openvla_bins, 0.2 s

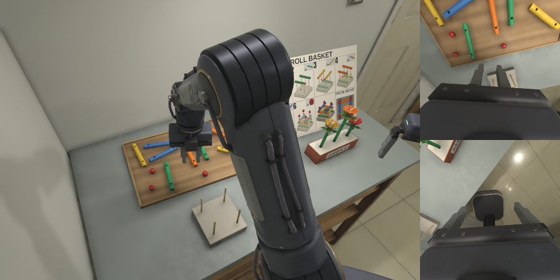R 505 46 684, -4 69 72, 96 23 -17, 110. L -54 52 775, -3 69 72, 100 -4 9, 29. Base. Camera 1557, 4 -69 -72

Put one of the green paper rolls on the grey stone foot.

128 128 128 128 128 128 255 101 139 150 129 118 117 67 128 128 128
